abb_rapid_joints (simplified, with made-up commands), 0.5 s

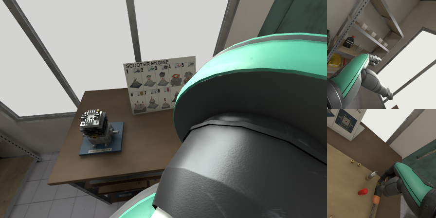R joints -48 17 73 85 66 -50 -27, -13 -720 83, 0 -2 -100, 66 -75 1, 0, tips 15 36 124, 16 56 125, 7 44 66, -9 40 58, -21 40 53. L joints -1 24 51 130 78 -65 55, 402 387 520, 63 -77 -9, -78 -61 -14, 96, tips 15 12 123, 21 -106 124, 4 -106 125, -13 -107 122, -28 -104 102. Torso joints 445. Base. Head -54 48. Camera 47 -64 643, 39 -55 -74, -81 -58 0
T_ROB_R: MoveAbsJ [-47.9,17.2,72.9,85.3,66.2,-50.2,-27.1], v10, fine, tool0;
T_ROB_R: g_MoveTo 0.0;
T_ROB_R: Set_thumb [14.8,36.4,124.2];
T_ROB_R: Set_index [16.3,56.3,125.3];
T_ROB_R: Set_middle [6.6,44.0,66.0];
T_ROB_R: Set_ring [-9.5,40.1,58.1];
T_ROB_R: Set_little [-21.4,40.3,53.2];
T_ROB_L: MoveAbsJ [-0.8,24.3,50.9,130.0,78.0,-65.2,54.6], v10, fine, tool0;
T_ROB_L: g_MoveTo 96.0;
T_ROB_L: Set_thumb [15.0,12.0,123.1];
T_ROB_L: Set_index [21.1,-105.6,124.2];
T_ROB_L: Set_middle [4.0,-106.2,125.3];
T_ROB_L: Set_ring [-12.6,-106.9,121.5];
T_ROB_L: Set_little [-28.1,-104.4,102.2];
Set_torso [445.0];
Set_base [0.0,0.0,0.0];
Set_head [-54.3,47.5];

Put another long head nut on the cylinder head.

T_ROB_R: MoveAbsJ [-50.3,17.4,75.3,89.0,66.7,-53.4,-24.3], v80, fine, tool0;
T_ROB_R: Set_thumb [16.7,48.0,119.9];
T_ROB_R: Set_index [17.9,44.9,120.9];
T_ROB_R: Set_middle [6.6,44.0,62.7];
T_ROB_R: Set_ring [-10.5,41.2,56.9];
T_ROB_R: Set_little [-21.3,41.0,51.6];
